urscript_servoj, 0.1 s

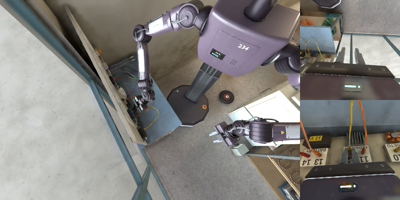R joints 23 53 -63 93 -11 -54 102, 501 -317 106, 53 -27 -81, 44 90 -1, 11. L joints 63 66 -77 126 -70 -24 114, 405 199 284, 26 -14 -96, 48 88 0, 30. Torso joints 935. Base. Camera 632 -44 1125, -24 -21 -95, -56 83 -4
servoj([0.3943, 0.9333, -1.1073, 1.6199, -0.1861, -0.9408, 1.7725]) # right
rq_move(229) # right
servoj([1.0954, 1.1465, -1.3457, 2.2005, -1.2295, -0.4152, 1.9983]) # left
rq_move(186) # left
set_torso([0.935])
set_base([0.000, 0.000, 0.0000])

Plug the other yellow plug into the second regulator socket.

servoj([0.3910, 0.9251, -1.0125, 1.5890, -0.3449, -0.8867, 1.8109]) # right
rq_move(254) # right
servoj([1.0965, 1.1420, -1.3459, 2.1956, -1.2314, -0.4145, 1.9984]) # left
